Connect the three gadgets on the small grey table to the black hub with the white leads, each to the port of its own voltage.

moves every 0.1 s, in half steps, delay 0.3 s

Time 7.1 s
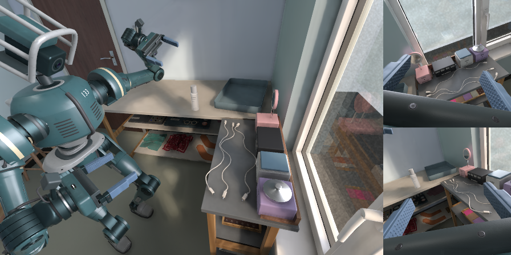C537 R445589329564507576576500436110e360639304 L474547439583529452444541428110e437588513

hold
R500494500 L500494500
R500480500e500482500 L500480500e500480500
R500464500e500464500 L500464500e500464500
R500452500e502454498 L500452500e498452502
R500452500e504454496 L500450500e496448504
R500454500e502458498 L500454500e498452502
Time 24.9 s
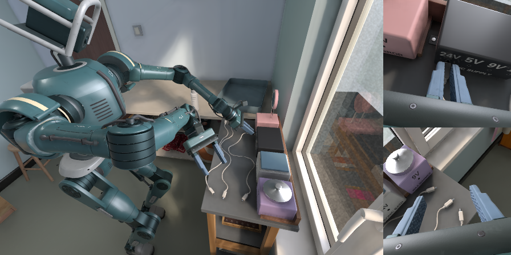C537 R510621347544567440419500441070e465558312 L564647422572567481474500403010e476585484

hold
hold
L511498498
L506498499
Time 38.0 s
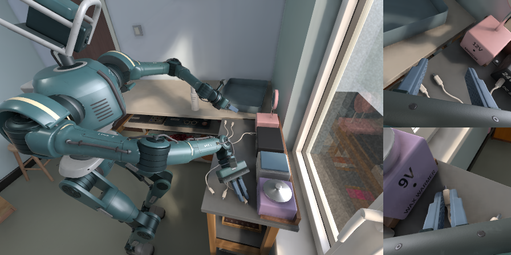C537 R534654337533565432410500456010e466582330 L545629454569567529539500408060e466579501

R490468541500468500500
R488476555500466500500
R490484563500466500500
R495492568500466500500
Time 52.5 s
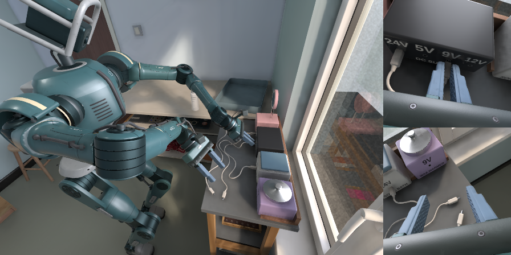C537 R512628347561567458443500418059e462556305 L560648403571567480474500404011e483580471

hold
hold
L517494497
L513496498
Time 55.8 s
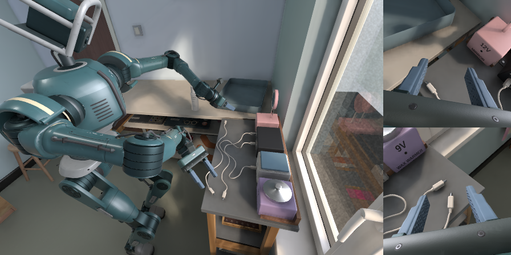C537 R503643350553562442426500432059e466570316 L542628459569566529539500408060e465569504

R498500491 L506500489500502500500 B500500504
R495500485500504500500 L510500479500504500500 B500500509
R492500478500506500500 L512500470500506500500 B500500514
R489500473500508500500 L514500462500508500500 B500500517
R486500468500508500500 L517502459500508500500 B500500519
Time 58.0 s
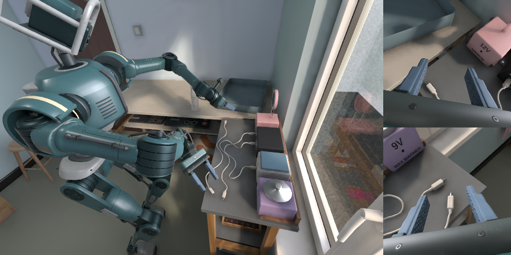C537 R504647349553562442426500433059e473571317 L543628459569566528538500408060e462571502

R502512501
hold
hold
hold
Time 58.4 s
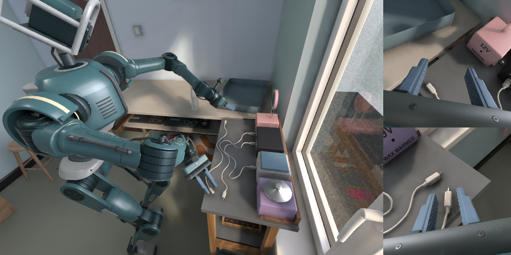C537 R505654348552563442426500433023e473576318 L543628459569566528538500408060e462571502

R497500501
R497500503500500500476
R497500503
hold
hold
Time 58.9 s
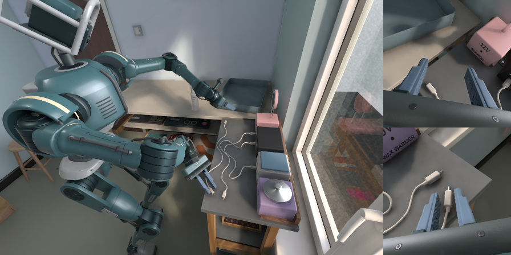C537 R505655348552563442426500433023e473576318 L543628459569566528538500408060e462571502

hold
hold
hold
hold
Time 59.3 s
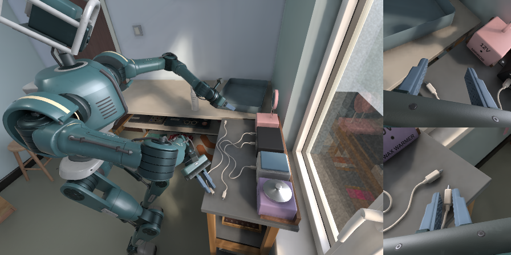C537 R505654349552563442426500433013e473576318 L543628459569566528538500408060e462571502

hold
R501494503
R503488505500496500500
R507478513500492500500
R510470520500490500500
R523462534500486500500
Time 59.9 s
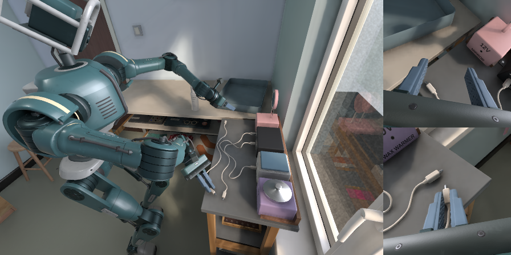C537 R505654349552563442426500433010e473576318 L543628459569566528538500408060e462571502

R536460545500484500500
R552464556500482500500
R561472565500480500500e510480543
R568480572502480501500e509486551
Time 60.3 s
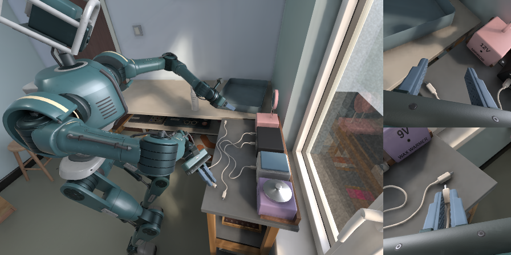C537 R507648353556563446431500427010e474572319 L543628459569566528538500408060e462571502

R568486576502480501500e506492548
R566494575501478498500e504500554
R566498575501480498500
R566500575500480500500
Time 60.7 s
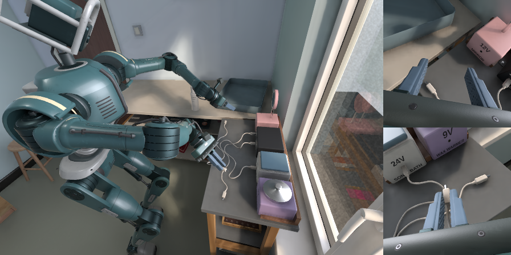C537 R520642367563563454442499419010e476568328 L543628459569566528538500408060e462571502

R565502575502480501500
R559506565503480499500
R553510552501482498500
R542518532500484500500
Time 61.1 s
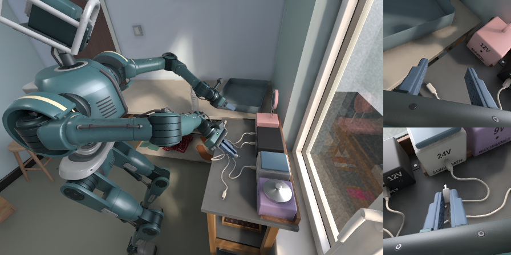C537 R534641383569563464454499411010e476569340 L543628459569566528538500408060e462571502

R533522517500486500500
R523524505500488500500
R518522503501490498500
R512516502
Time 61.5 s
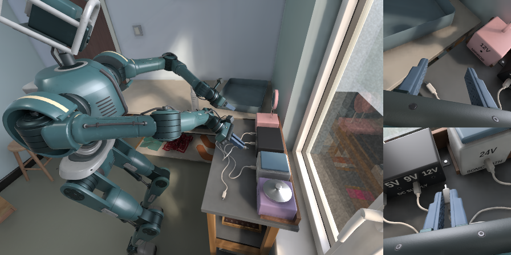C537 R546643395573563474467500406010e474575350 L543628459569567528538500408060e462571502

R506510500500496500500
R504504499
hold
hold
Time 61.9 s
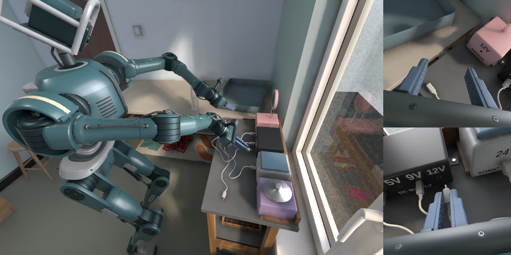C537 R550647396575563479473500404010e474577350 L543628459569567528538500408060e462571502

hold
R504500501
R510500503
R513500504
R515498505
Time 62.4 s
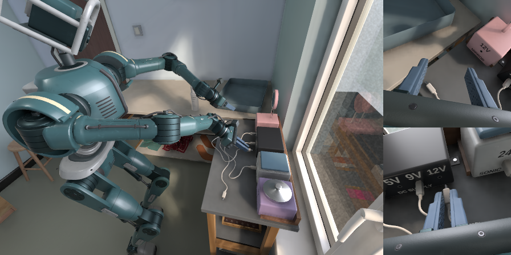C537 R550648396575563479474500404010e473577350 L543628459569566528538500408060e462571502

R516498503
R515500500
R514500496
R512498495
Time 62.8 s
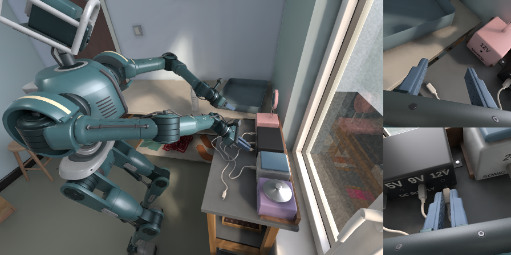C537 R553647396575563479474500404010e473578353 L543628459569567528538500408060e462571502

R514498496
R519498493
R524498489501500498500
R531498487
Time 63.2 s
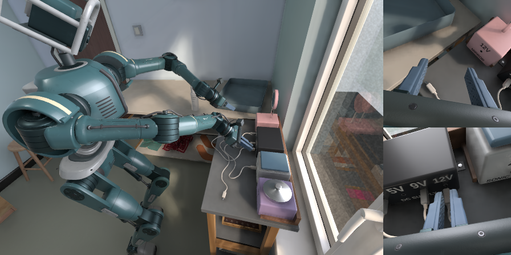C537 R555647396575563479474500404010e472579354 L543628459569566528538500408060e462571502

R529498488
R527498488
R524498489
hold
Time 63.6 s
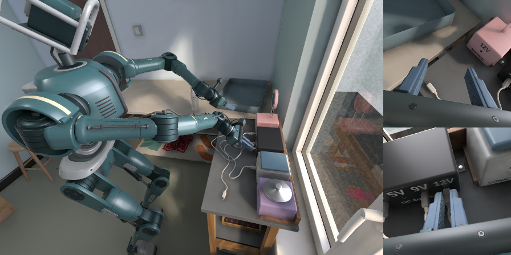C537 R557647396574564479473500404010e472580355 L542628459569566528538500408060e462571502

hold
R518498491
R513498493
R505498497
R498498499
hold
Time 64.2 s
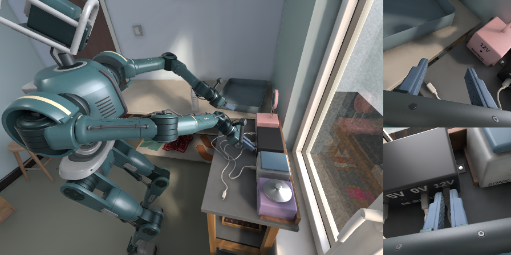C537 R557647396574564479473500404010e472580355 L542628459569566528538500408060e462571502

hold
hold
hold
R498498499500500500514
